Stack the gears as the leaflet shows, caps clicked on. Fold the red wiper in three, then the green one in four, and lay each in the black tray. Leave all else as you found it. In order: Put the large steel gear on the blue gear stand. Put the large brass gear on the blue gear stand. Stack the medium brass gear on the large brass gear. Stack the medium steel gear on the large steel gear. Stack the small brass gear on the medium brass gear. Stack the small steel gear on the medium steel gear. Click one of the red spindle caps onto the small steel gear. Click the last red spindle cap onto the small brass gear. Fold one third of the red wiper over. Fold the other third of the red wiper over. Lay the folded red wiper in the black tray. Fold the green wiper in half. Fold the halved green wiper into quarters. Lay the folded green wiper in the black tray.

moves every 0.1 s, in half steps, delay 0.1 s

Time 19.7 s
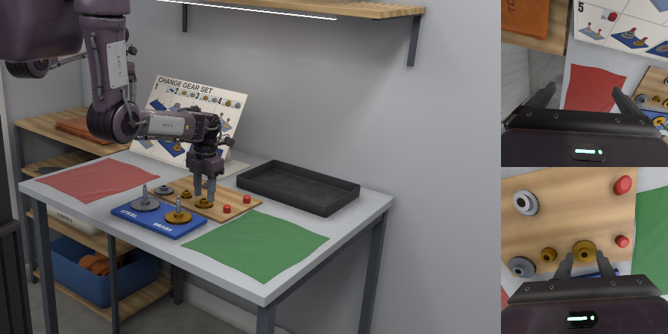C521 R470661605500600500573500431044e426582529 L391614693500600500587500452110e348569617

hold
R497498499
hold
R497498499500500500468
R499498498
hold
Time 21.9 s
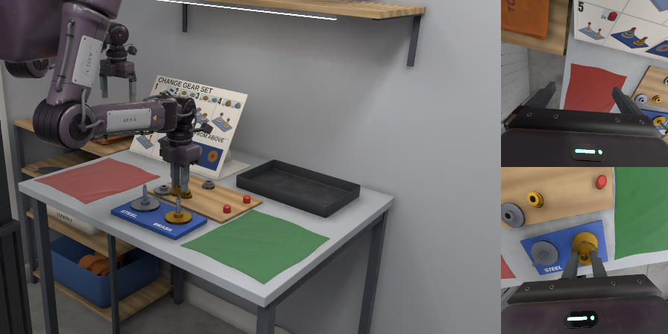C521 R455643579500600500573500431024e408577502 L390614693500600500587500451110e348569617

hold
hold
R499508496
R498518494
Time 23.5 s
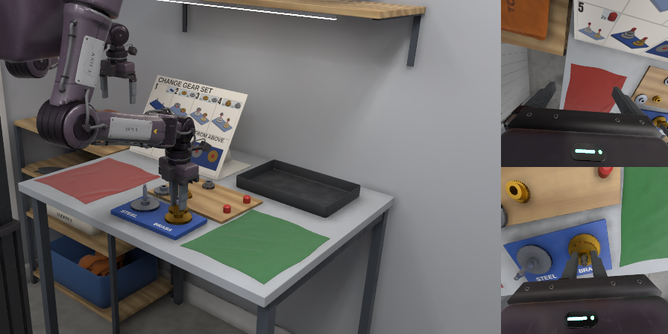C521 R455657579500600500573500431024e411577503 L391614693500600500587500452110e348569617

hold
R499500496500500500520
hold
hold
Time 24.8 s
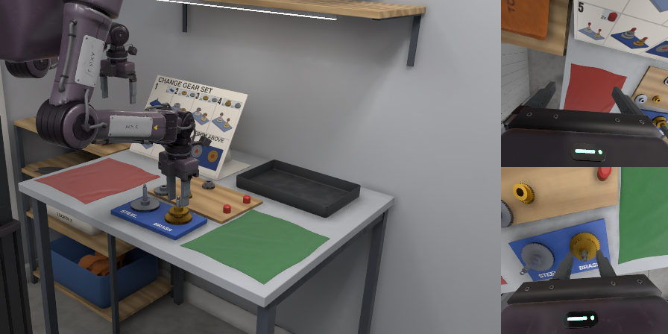C521 R454650579500600500573500431044e410577502 L391614693500600500587500452110e348569617

R469492583
R466512592
R467520594
R466526590
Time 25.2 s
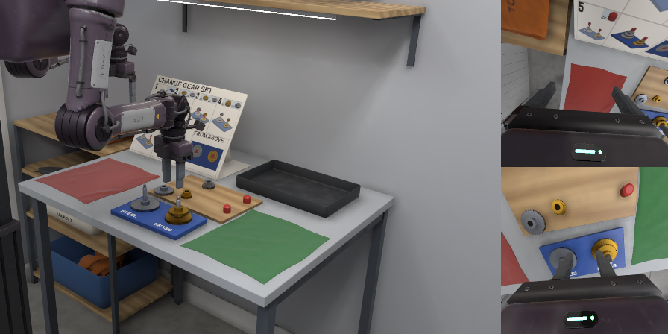C521 R448647598500600500573500431044e420581515 L391614694500600500587500452110e347569617

R465530588
R466530586
R469526581
R476520559
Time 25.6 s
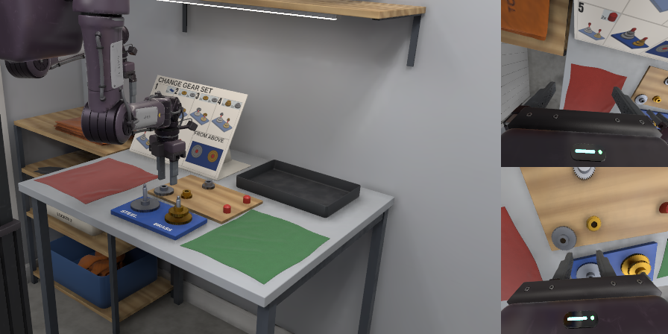C521 R441654618500600499573500431044e424582533 L390614693500600500587500452110e347569617

R485512537
R493504515
R496500501
hold
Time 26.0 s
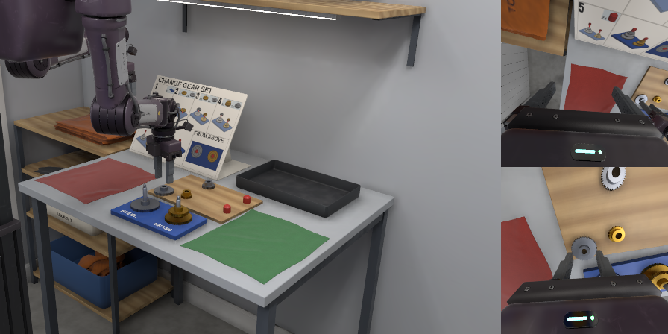C521 R438656626500600499573500431044e425581538 L390614694500600500587500452110e347569617

hold
hold
hold
hold
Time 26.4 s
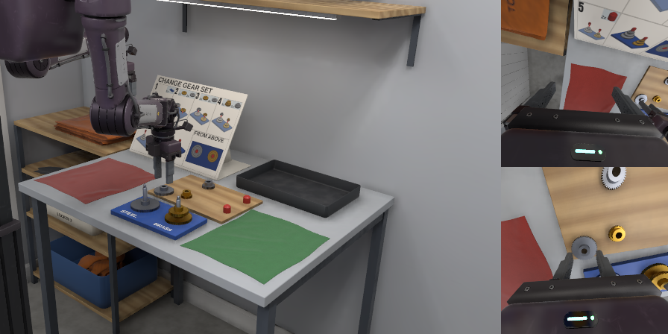C521 R438656626500600500573500431044e424581538 L390614693500600500587500452110e347569617

R502498499
hold
hold
hold
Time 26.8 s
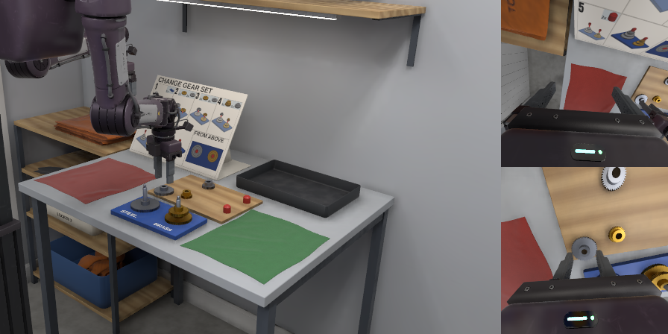C521 R438656626500600500573500431044e424581538 L390614693500600500587500452110e347569617

R499512496
R499526496
R499530498
R499526498
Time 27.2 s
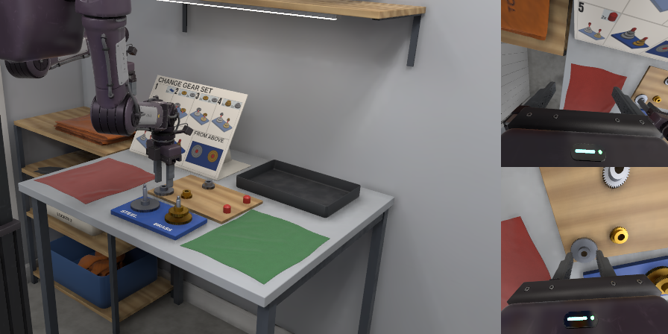C521 R438660626500600500573500431044e425581539 L390614693500600500587500452110e347569617

R499516496
hold
hold
hold
R499500498500500500468
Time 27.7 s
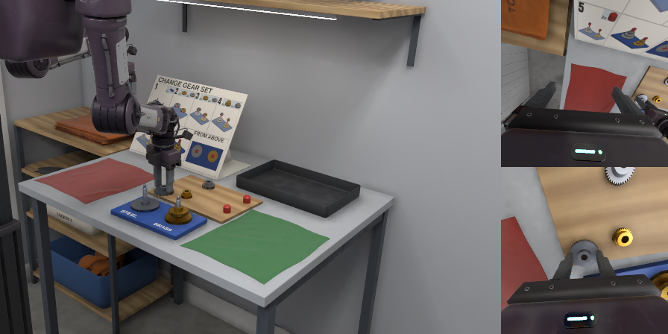C521 R438663626500600500573500431044e425581540 L390614693500600500587500452110e347569617

hold
hold
hold
hold
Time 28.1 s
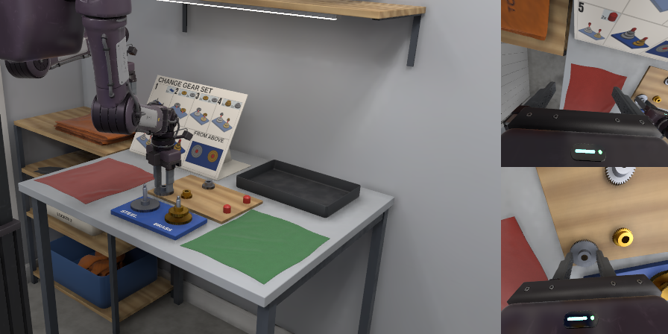C521 R438664626500600500573500431042e425581540 L390614693500600500587500452110e347569617

hold
hold
hold
R501496497
R501482497
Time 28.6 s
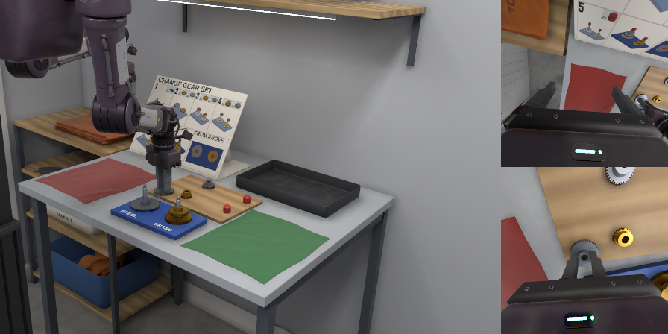C521 R438663626500600500573500431023e425581540 L390614694500600500587500452110e347569617

R498462494
R493438479
R488420460
R483426434
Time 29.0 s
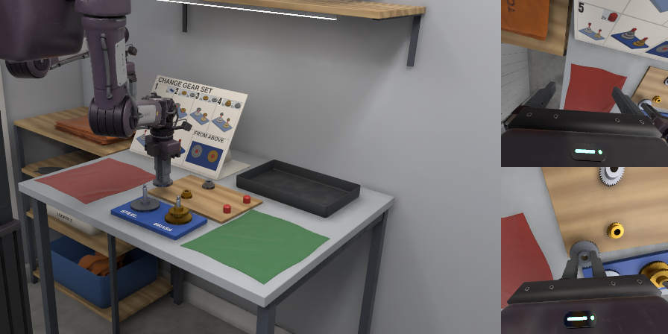C521 R437653623500600500573500431023e424582536 L390614694500600500587500452110e348569617

R479444414
R473468405
R474486407
R479498429
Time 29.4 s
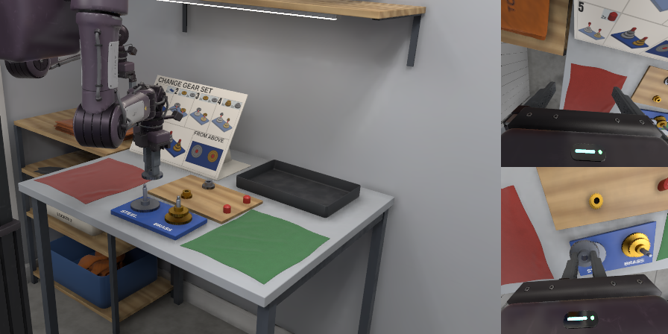C521 R432643605500600500573500431023e422582517 L390614693500600500587500452110e348569617

R487502456
R495502479
R497500492
hold
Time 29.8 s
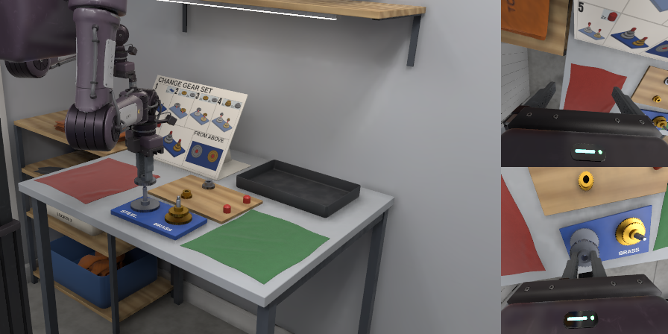C521 R430643596500600500573500431023e421580506 L391614693500600500587500452110e348569617

hold
hold
hold
hold
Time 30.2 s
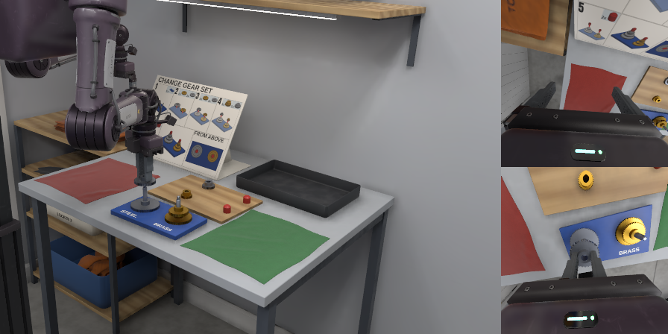C521 R429644596500600500573500431023e421579506 L391614693500600500587500452110e347569617

hold
R499498498
hold
R499498496
hold
R499504498
R499512498
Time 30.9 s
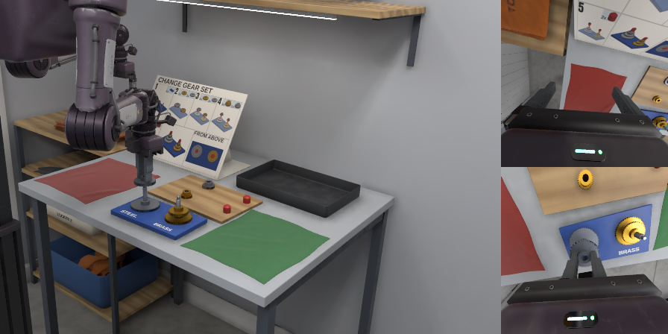C521 R429644596500600500573500431023e421579506 L390614693500600500587500452110e348569617

R499518498
R497520499
R497514497
R499506496
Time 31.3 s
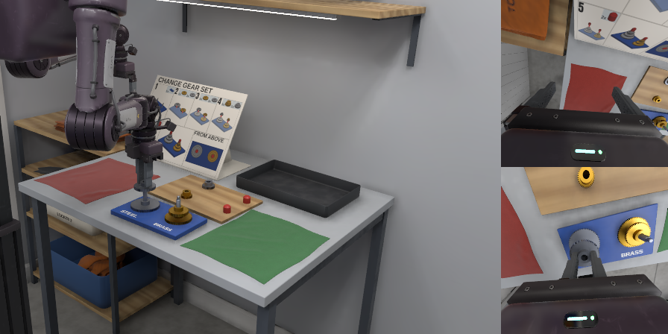C521 R429648596500600500573500431023e421580506 L390614693500600500587500452110e348569617

hold
hold
hold
R499514496
R499530498
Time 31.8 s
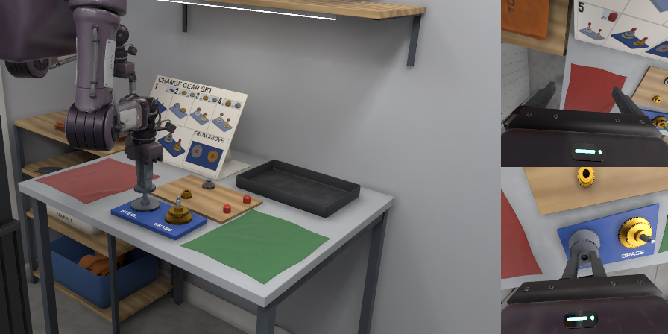C521 R429649596500600500573500431023e421580506 L390614693500600500587500452110e347569617

R499536498
R499534498
R499520498
hold
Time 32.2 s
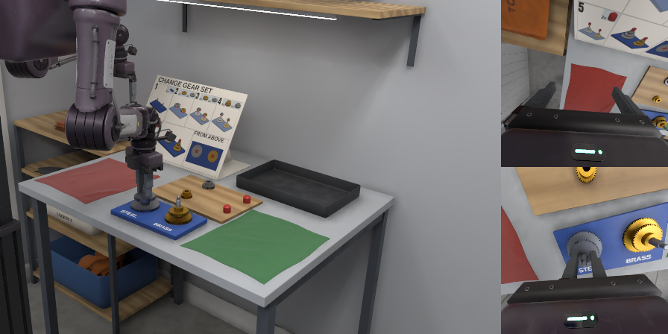C521 R429656596500600500573500431023e421580508 L390614693500600500587500452110e347569617

hold
R499498496500500500521
hold
hold
hold
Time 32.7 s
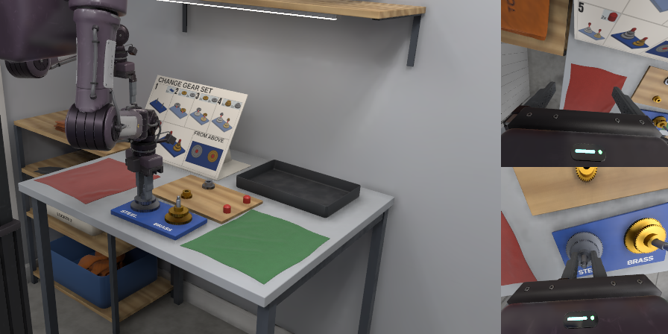C521 R429657596500600500573500431031e421580508 L391614693500600500587500452110e347569617

hold
hold
R500498500
R500486500
R502468499
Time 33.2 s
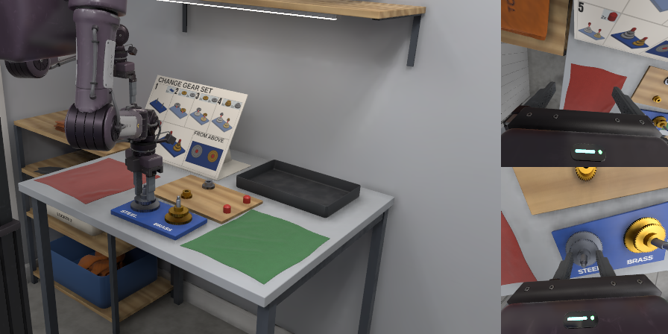C521 R429657596500600500573500431044e421580508 L391614693500600500587500451110e348569617

R508446504
R517434513
R542458534
R563494552
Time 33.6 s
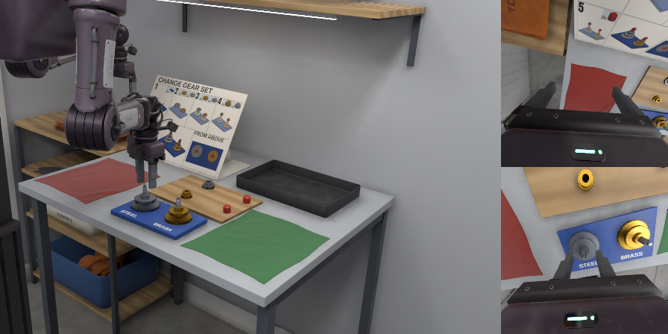C521 R432645598500600500573500431044e421581511 L390614693500600500587500452110e347569617

R570518560
R569530559
R565538554
R556540546
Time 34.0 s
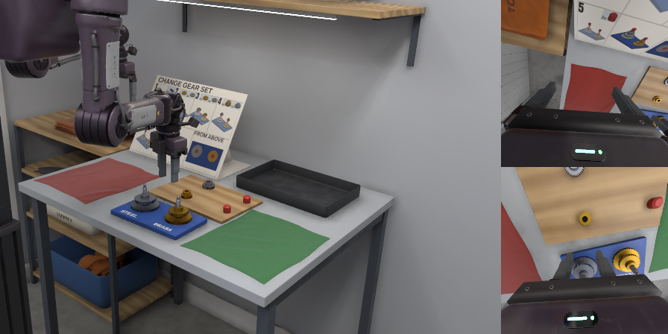C521 R446649610500600499573500431044e422582523 L391614694500600500587500452110e347569617

R541530532
R524518519
R511506509
R503500501
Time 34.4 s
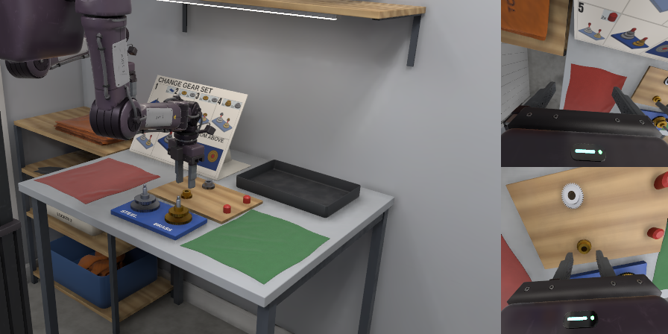C521 R456656618500600499573500431044e426582535 L391614693500600500587500452110e347569617

hold
hold
R499512498
R499526498
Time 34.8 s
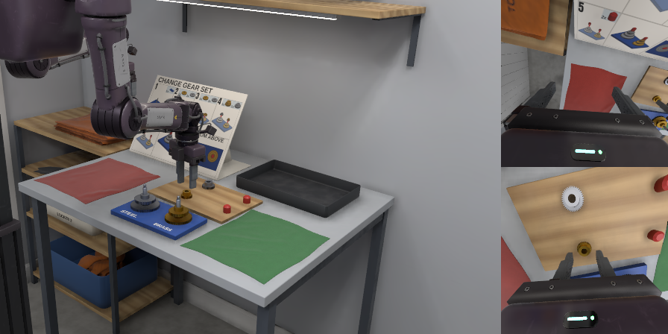C521 R456656619500600500573500431044e426582535 L390614693500600500587500452110e347569617

R499530498
R499528498
R497516499
hold
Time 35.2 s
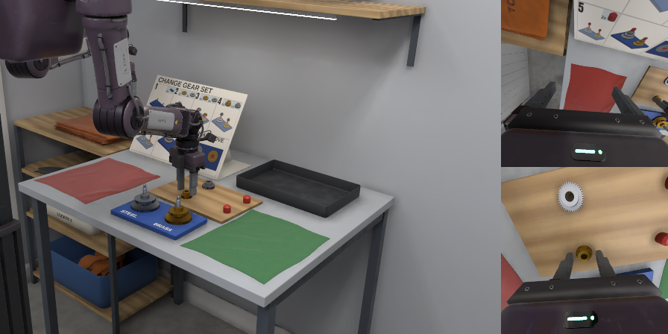C521 R456663619500600500573500431044e427582536 L391614693500600500587500452110e347569617

R499498498
hold
R501498497502500499468
hold
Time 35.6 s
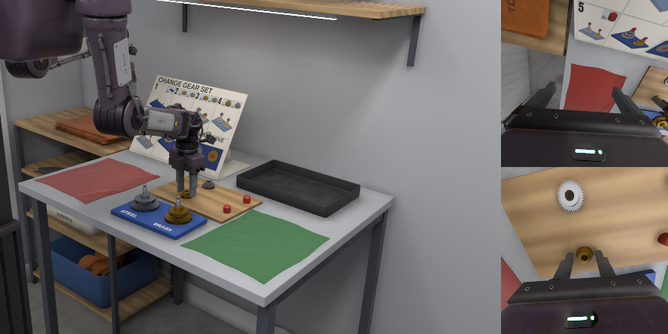C521 R456663619500600500573500431044e427582536 L390614693500600500587500452110e347569617

R499500498500500500500
hold
hold
hold
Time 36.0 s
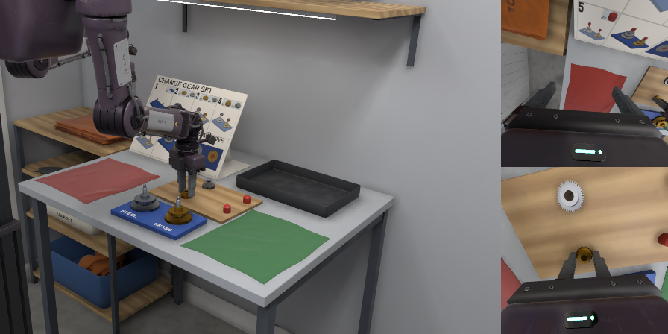C521 R456664619500600500573500431026e427582536 L391614693500600500587500452110e347569617

hold
hold
R499494498
R499482498
R498468494
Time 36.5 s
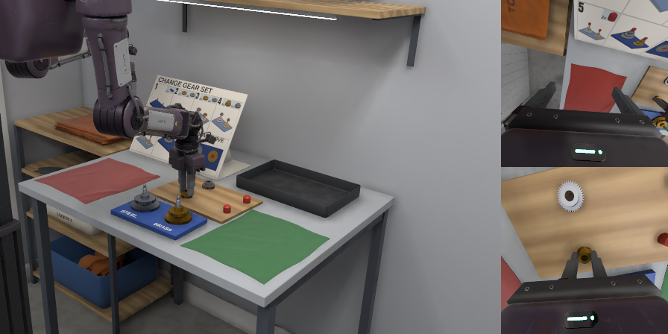C521 R456663619500600500573500431024e427582536 L391614693500600500587500452110e348569617

R498448477
R499434456
R499440430
R497454412
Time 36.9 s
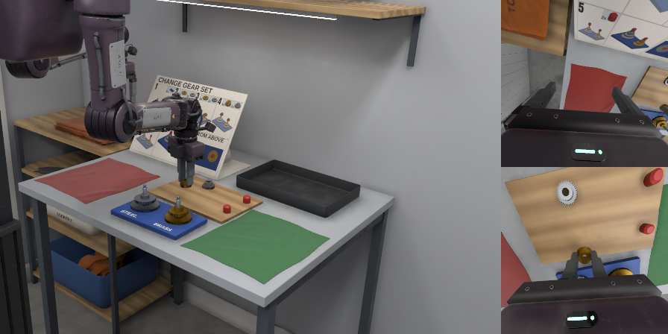C521 R456650610500600501573500431024e423582525 L390614694500600500587500452110e347569617

R498462403
R498470403
R499482405
R498494410
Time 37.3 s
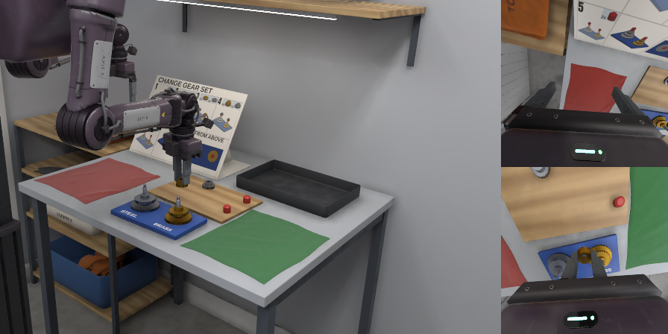C521 R455643592500600501573500431024e416581512 L391614693500600500587500451110e348569617

R497500431
R498502456
R499502479
hold
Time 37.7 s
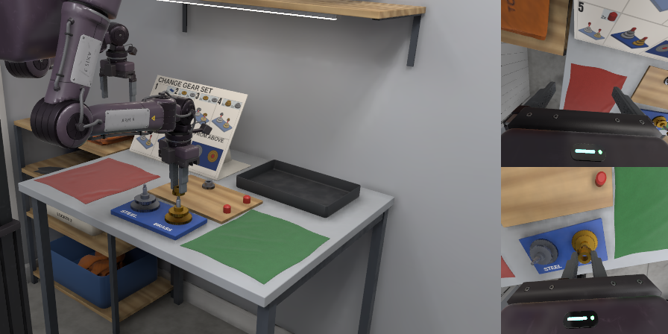C521 R455644578500600500573500431024e408577502 L390614693500600500587500452110e348569617

hold
hold
R497508497
R497518497
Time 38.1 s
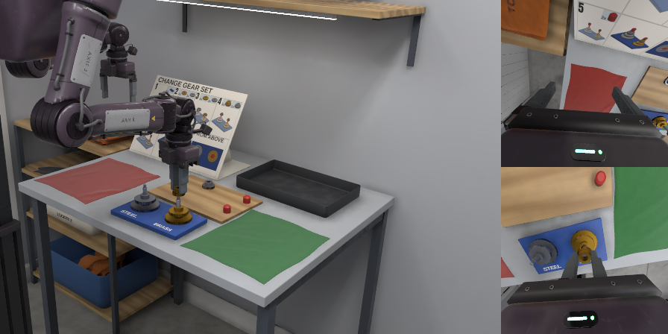C521 R455644579500600500573500431024e407576502 L391614694500600500587500452110e348569617

R497522499
R499520498
R500510500
hold
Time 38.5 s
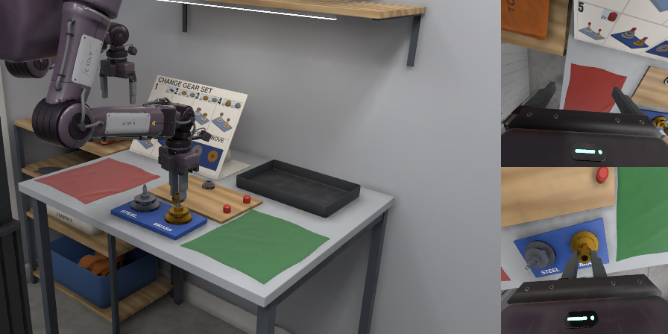C521 R455649579500600500573500431024e408577502 L391614693500600500587500452110e347569617

hold
hold
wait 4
R497506499
R497514499
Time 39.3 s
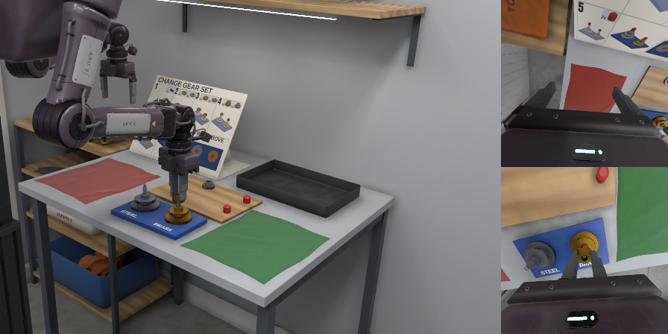C521 R455649579500600500573500431024e408577502 L391614693500600500587500452110e347569617

R499516498
R499514498
hold
R497500499
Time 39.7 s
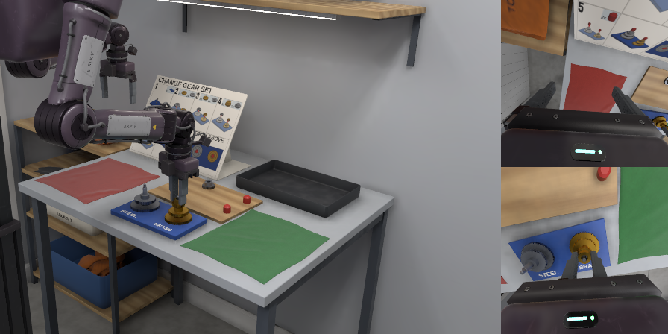C521 R455652579500600500573500431024e409577502 L391614693500600500587500452110e347569617

hold
R499500498
R499500498500500500520
hold
hold
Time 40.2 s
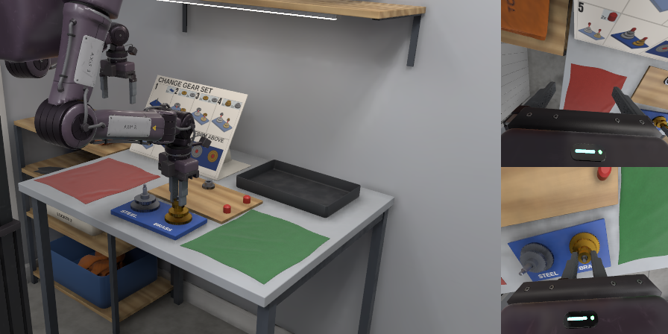C521 R455653579500600500573500431024e409577502 L391614693500600500587500452110e347569617

hold
hold
hold
R499496498
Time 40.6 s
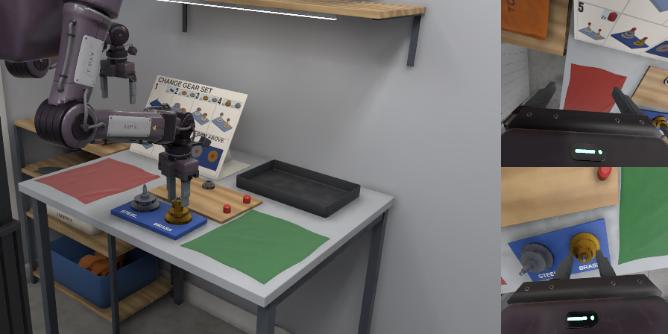C521 R455652579500600500573500431044e409577502 L391614693500600500587500452110e347569617

R499486498
R499472503
R504462524
R513462550
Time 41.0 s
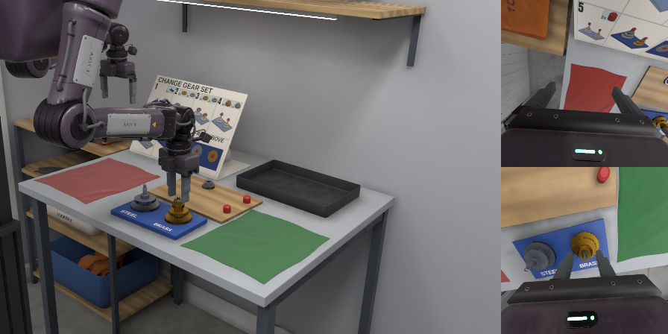C521 R455647581500600500573500431044e409577504 L390614693500600500587500452110e348569617

R521480573
R524500587
R524510593
R523514591
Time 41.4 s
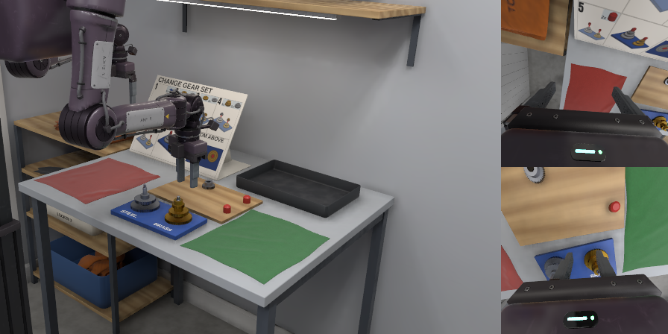C521 R460646597500600500573500431044e416581514 L391614694500600500587500452110e347569617

R522516588
R522518588
R523522590
R522524588
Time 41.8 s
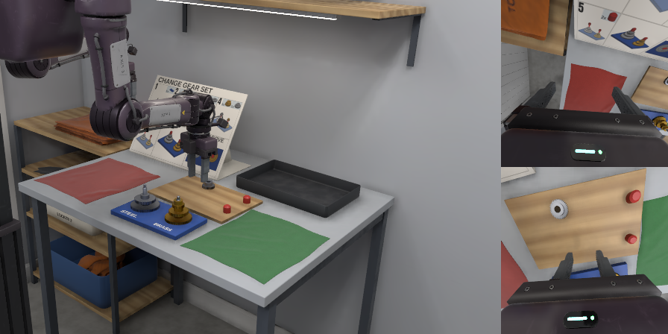C521 R465650617500600500573500431044e426582533 L390614693500600500587500452110e347569617

R521524586
R519520578
R513514557
R507508533
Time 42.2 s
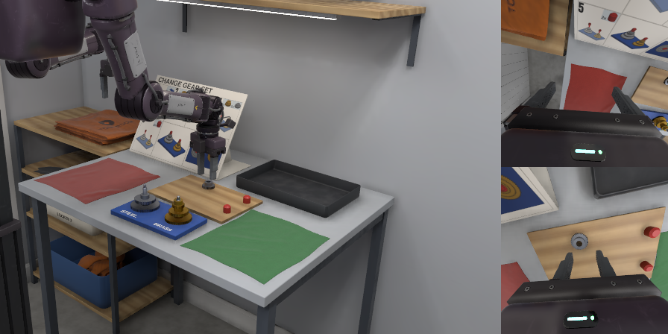C521 R470656637500600499573500431044e436575556 L391614694500600500587500452110e347569617

R503502514
hold
hold
hold
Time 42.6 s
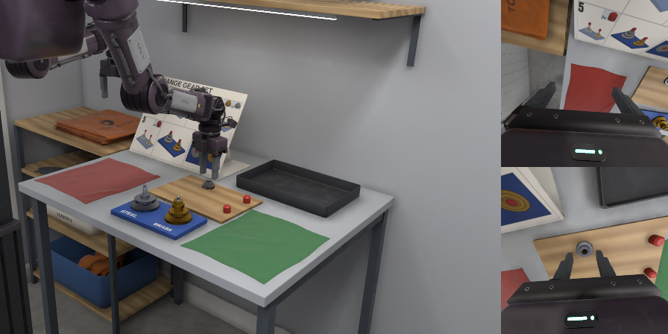C521 R471656639500600500573500431044e437574559 L390614693500600500587500452110e347569616

R499512498
R499526496
R499530496
R499526498
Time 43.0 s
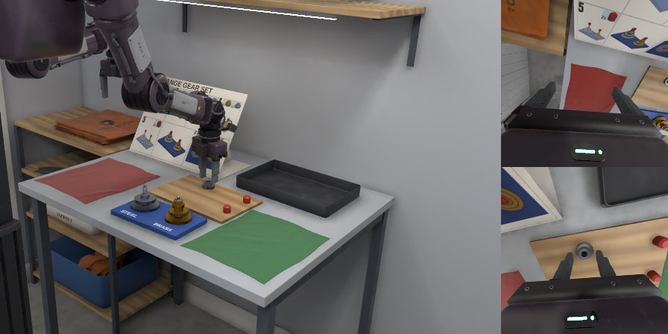C521 R471661639500600500573500431044e438573561 L391614694500600500587500452110e347569617

R499514496
hold
hold
hold
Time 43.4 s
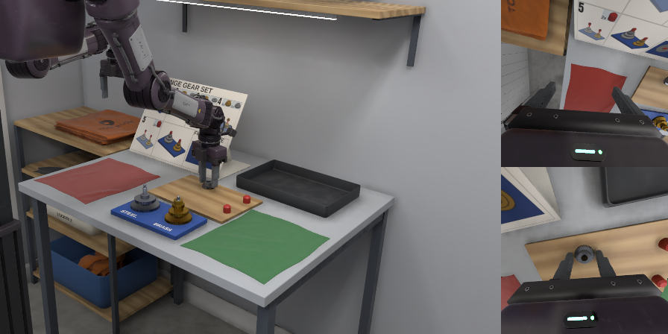C521 R471663639500600500573500431044e438572561 L390614693500600500587500452110e347569617

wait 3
R501496497500500500468
hold
R499498496
hold
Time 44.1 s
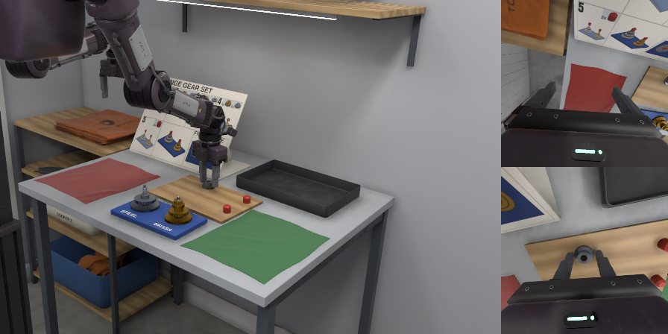C521 R471663639500600500573500431044e438572562 L391614693500600500587500452110e347569617

hold
hold
hold
hold
R499488496
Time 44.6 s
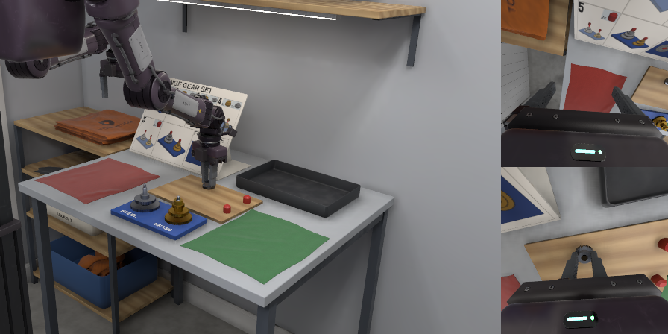C521 R471663639500600500573500431024e438572561 L390614693500600500587500452110e347569617

R499470496
R487452486
R467438465
R449440444
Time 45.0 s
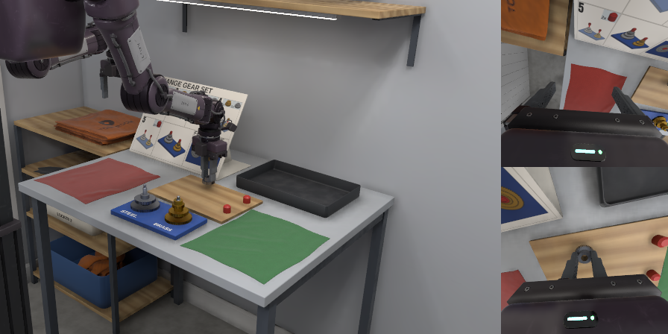C521 R470658638500600500573500431024e436575557 L391614694500600500587500452110e347569617

R435454429
R426468422
R424472423
R424474423
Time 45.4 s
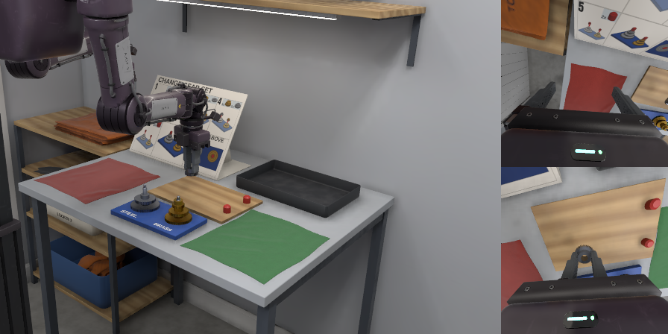C521 R457647624500600501573500431024e427581538 L390614693500600500587500452110e348569617

R426478420
R426488420
R426498422
R437504433
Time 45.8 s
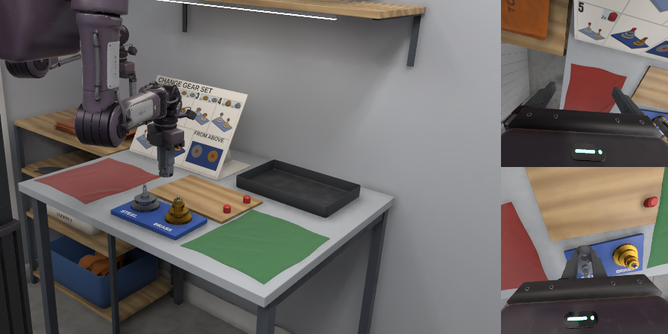C521 R438642605500600500573500431024e421581513 L390614693500600500587500452110e348569617

R456506454
R474504475
R490500489
hold
